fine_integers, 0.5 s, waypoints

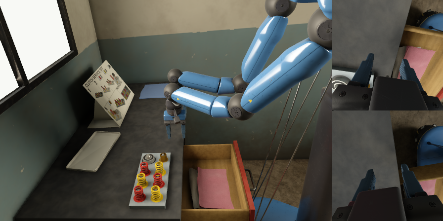R 518 -285 863, 0 0 -100, -100 0 0, 56. L 520 -102 863, 0 0 -100, -100 0 0, 56. Base. Camera 420 905 1545, 12 -87 -48, -99 -8 -9
51772,-28533,86268,22181,-22167,12,5603,52005,-10181,86312,22197,-22177,34,5644,0,0,0

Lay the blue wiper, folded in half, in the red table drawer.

51762,-28910,86121,22210,-22191,-49,5656,51972,-10530,86278,22216,-22206,-27,5644,225,-9220,-1
